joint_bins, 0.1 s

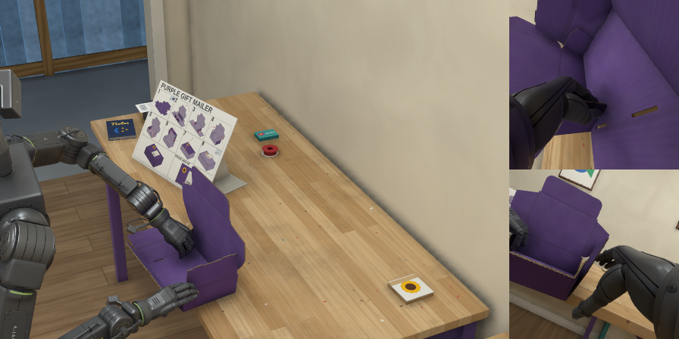R joints -29 17 -9 128 7 -14 21, 412 -141 849, 63 38 -67, 74 -3 68, 81, tips 13 -12 102, 17 92 103, 4 91 104, -10 92 101, -23 88 86. L joints 63 47 -94 106 37 -38 10, 509 116 801, 32 16 -93, -46 89 -1, 0, tips 11 -35 104, 17 -45 105, 2 -44 105, -10 -43 101, -24 -41 92. Torso joints 708. Base. Camera -15 -1616 2118, 35 79 -50, 92 -40 0

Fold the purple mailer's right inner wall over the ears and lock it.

133 119 126 132 121 108 129 255 128 128 128 128 128 128 128 128 128 128 128 128 128 128 128 128 128 128 128 128 128 128 0 128 128 128 128 128 128 128 128 128 128 128 128 128 128 128 128 128 128 128
